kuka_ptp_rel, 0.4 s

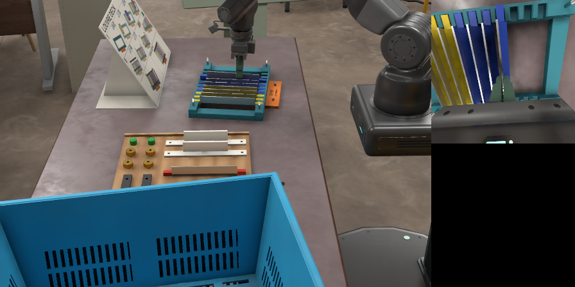R joints 32 56 83 2 39 -26, 483 -332 57, 4 0 -100, -13 -99 0, 2. Torso joints 481. Base. Camera 516 1531 951, 2 -85 -53, -100 -1 -2

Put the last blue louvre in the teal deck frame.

PTP_REL {A1 -0.46, A2 1.30, A3 -0.99, A4 -1.60, A5 1.25, A6 1.66}
GRIP(0.2)
